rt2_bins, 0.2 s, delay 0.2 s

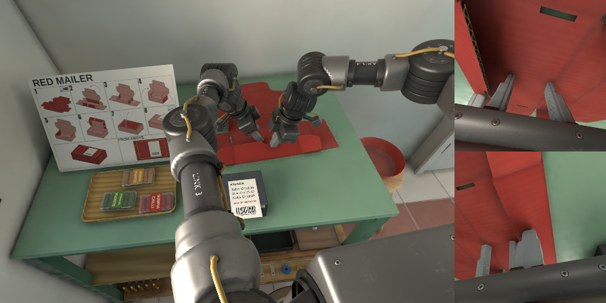R 586 37 39, 11 21 -97, -99 4 -11, 0. L 659 72 18, 0 -47 -88, 100 -2 1, 49. Base. Camera 58 261 706, 62 -8 -78, -18 -98 -4

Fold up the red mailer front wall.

0 128 128 128 128 128 128 255 128 128 128 128 128 128 139 128 128 128
